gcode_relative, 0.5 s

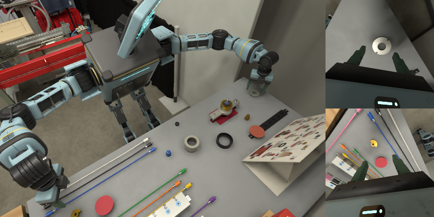R 537 -502 182, 0 0 -100, -90 44 0, 70. L 531 595 48, 0 -1 -100, 83 56 0, 78. Base. Camera 921 -314 884, -54 34 -77, 57 82 -4

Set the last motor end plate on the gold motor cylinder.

T2 G91 G1 X0.2 Y10.3 Z-6.8
